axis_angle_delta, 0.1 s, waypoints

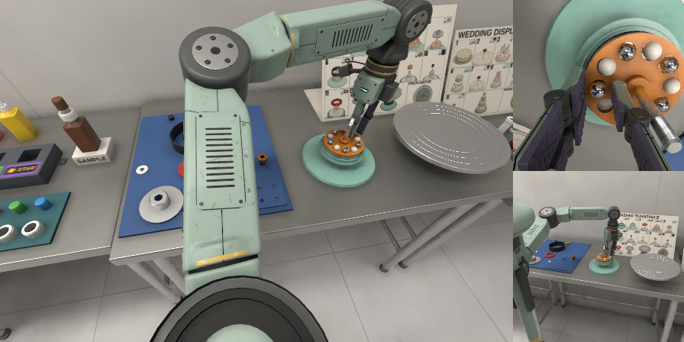R 658 -344 88, -4 6 -100, -57 82 7, 23. Base. Head -10 50. Camera 232 -13 485, 63 -11 -77, -17 -99 0

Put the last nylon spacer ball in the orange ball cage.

position: 0.0 -0.1 1.7; rotation: -0.81 -0.56 -0.17 0.4; gripper: 2.4
base: 0.0 0.0 0.0
head: 0.0 -0.1
